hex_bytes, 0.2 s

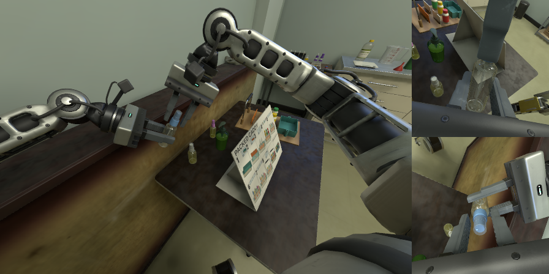R -79 200 300, -50 85 -14, -86 -51 -5, 33. L -102 252 293, 83 52 18, 23 -2 -97, 29. Base. Head -19 41. Camera 526, 0 66 75, 100 0 0

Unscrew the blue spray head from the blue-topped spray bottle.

8008008007FC7F9807B37800800800800800800FFF800800800800800
